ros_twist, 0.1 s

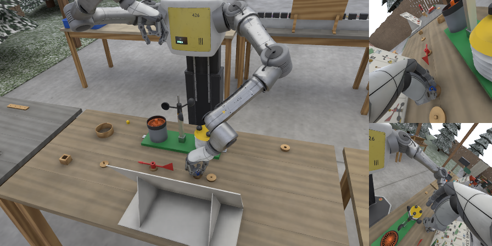R 519 -5 518, -5 -1 -100, -27 96 0, 30, tips 15 28 134, 25 74 136, 7 74 136, -11 43 71. L 675 191 24, 0 0 -100, -26 97 0, 8, tips 16 -37 134, 26 -61 135, 7 -61 135, -11 -44 65. Base. Camera 1404 446 847, -75 -30 -59, -33 94 -7

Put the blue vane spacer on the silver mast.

right_twist: {linear: {x: -0.001, y: 0.003, z: 0.057}, angular: {x: 0.00, y: 0.00, z: 0.00}}
right_gripper: {position: 0.030}
right_thumb: {thumb_x: 0.000, thumb_y: 0.000, thumb_z: 0.000}
right_index: {index_x: 0.000, index_y: 0.000, index_z: 0.000}
right_middle: {middle_x: 0.000, middle_y: 0.000, middle_z: 0.000}
right_ring: {ring_x: 0.000, ring_y: 0.000, ring_z: 0.000}
left_twist: {linear: {x: 0.004, y: -0.003, z: 0.050}, angular: {x: 0.00, y: 0.00, z: 0.00}}
left_gripper: {position: 0.000}
left_thumb: {thumb_x: 0.000, thumb_y: 0.000, thumb_z: 0.000}
left_index: {index_x: 0.000, index_y: 0.000, index_z: 0.000}
left_middle: {middle_x: 0.000, middle_y: 0.000, middle_z: 0.000}
left_ring: {ring_x: 0.000, ring_y: 0.000, ring_z: 0.000}
cmd_vel: {linear: {x: 0.000, y: 0.000}, angular: {z: 0.00}}
